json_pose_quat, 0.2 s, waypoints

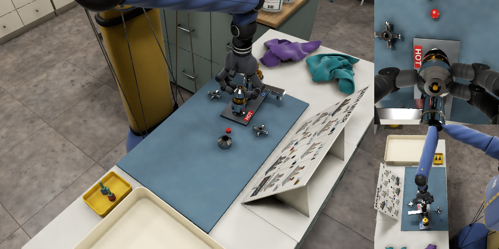R 640 -36 119, 0 0 -100, -95 -30 0, 41, tips 0 -36 159, 15 27 159, -15 28 159. Camera 1189 -670 885, -54 39 -74, 64 76 -7
{"arm": {"position": [0.640, -0.036, 0.119], "rotation": [0.001, 0.805, -0.593, 0.002], "gripper": 0.041, "thumb": [0.000, -0.036, 0.159], "index": [0.015, 0.027, 0.159], "middle": [-0.015, 0.028, 0.159]}}

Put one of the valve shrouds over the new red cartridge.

{"arm": {"position": [0.639, -0.037, 0.116], "rotation": [-0.002, 0.803, -0.596, 0.000], "gripper": 0.026, "thumb": [0.000, -0.033, 0.158], "index": [0.015, 0.025, 0.158], "middle": [-0.015, 0.025, 0.158]}}
